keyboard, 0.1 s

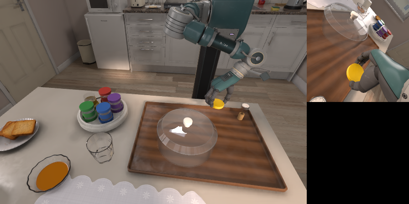R 278 453 545, -1 100 -1, -98 -1 -21, 52, tips 15 12 124, 24 79 126, 6 80 125, -10 42 56, -22 42 51. Base. Camera 529, -1 63 77, 100 2 0

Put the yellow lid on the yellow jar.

> a23 r3 w1 e1 x14
